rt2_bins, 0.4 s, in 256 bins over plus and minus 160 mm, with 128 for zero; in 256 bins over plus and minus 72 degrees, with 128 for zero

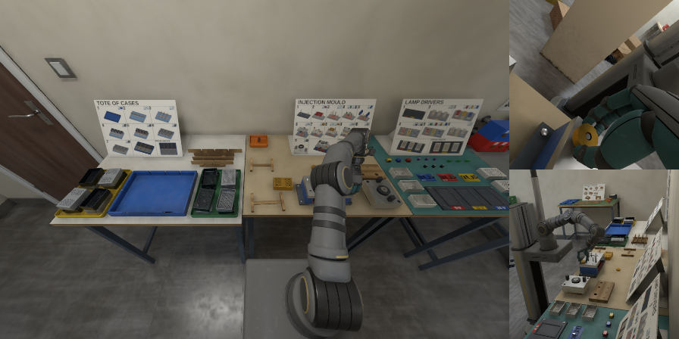R 436 -237 93, 0 0 -100, -99 11 0, 19, tips 12 25 104, 20 57 106, 5 55 105. Base. Head 0 48. Camera 18 160 675, 67 0 -74, 0 -100 0

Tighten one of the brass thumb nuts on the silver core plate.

0 128 129 129 128 128 186 185 124 112 133 129 138 131 128 136 131 128 128 128 128 128
